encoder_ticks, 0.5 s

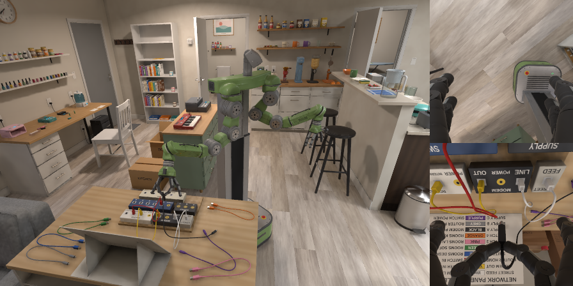R joints 90 1 56 57 55 -102 -97, 181 -767 978, 40 -44 -80, 74 68 -1, 126, tips 18 -83 142, 18 82 143, -18 10 144, -18 -8 144. L joints 34 -39 95 62 75 -165 131, 362 384 991, 0 0 -100, 0 -100 0, 126, tips 18 74 147, 18 -74 147, -18 -74 147, -18 74 147. Torso joints 738. Base. Camera 1202 -1173 1775, -73 54 -43, 61 79 -4
3072,2056,2685,2691,2678,886,943,126,18,-83,142,18,82,143,-18,10,144,-18,-8,144,2431,1599,3132,2757,2901,174,3542,126,18,74,147,18,-74,147,-18,-74,147,-18,74,147,738,0,0,2048

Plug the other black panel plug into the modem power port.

3079,2053,2551,2682,2630,1082,787,126,18,-83,142,18,82,142,-18,-2,138,-18,4,138,2431,1600,3132,2758,2901,174,3541,126,18,74,147,18,-74,147,-18,-74,147,-18,74,147,738,0,0,2048
